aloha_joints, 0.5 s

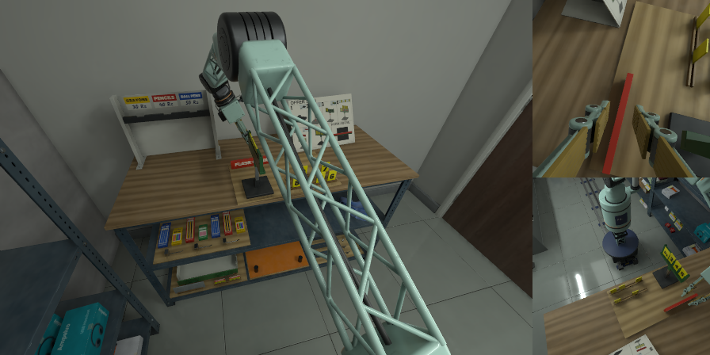R joints -10 55 61 -26 67 102, 1032 46 159, 6 -40 -92, -99 -15 0, 40. Torso joints 89. Base. Camera 63 190 710, 76 -18 -63, -23 -97 0
[-0.181, 0.957, 1.070, -0.450, 1.170, 1.787, 0.23, 0.089, 0.000, 0.000, 0.000]

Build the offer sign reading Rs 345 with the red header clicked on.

[-0.182, 1.023, 1.052, -0.453, 1.168, 1.917, 0.23, 0.089, 0.000, 0.000, 0.000]
